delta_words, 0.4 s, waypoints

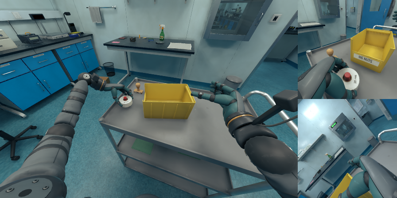R 203 210 291, -54 12 83, 84 2 55, 96, tips 15 -12 123, 21 106 124, 4 106 125, -13 107 122, -28 104 102. L -130 383 417, 48 80 -36, -67 7 -74, 59, tips 16 -10 125, 21 -84 125, 4 -83 125, -13 -82 121, -28 -81 109. Camera 1275, 0 66 75, 100 0 0

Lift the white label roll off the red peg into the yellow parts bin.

R right 0 tipaway 0 L up 12 close 16t500482498i500512499m500507499r500502500l500502500
